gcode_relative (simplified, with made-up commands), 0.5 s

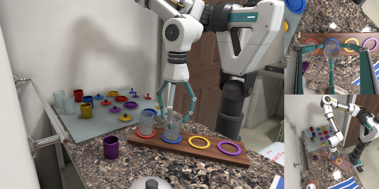R 422 15 1000, 1 1 -100, -9 100 1, 68, tips 0 -41 200, 35 21 200, -35 20 199. Base. Camera 840 416 1310, -55 -76 -35, -81 58 1

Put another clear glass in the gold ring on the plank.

G91 G1 X33.9 Y-61.1 Z44.4 A0.1 B-0.1 C-2.0 S68.6
